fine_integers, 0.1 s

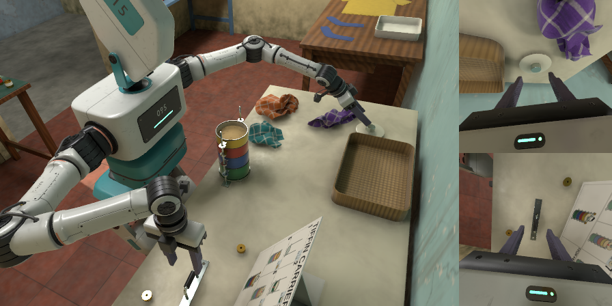R 413 -327 129, 0 0 -100, 100 10 0, 60. L 700 537 83, 61 30 -73, -44 90 0, 70. Base. Camera 737 -621 855, -38 65 -66, 89 45 -6
41257,-32660,12919,21121,23244,54,6044,69953,53727,8274,-5398,23460,2138,7017,0,0,0

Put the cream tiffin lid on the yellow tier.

41253,-32680,12904,21127,23249,50,6044,71585,54808,7407,-5074,23125,2066,7017,0,1,4
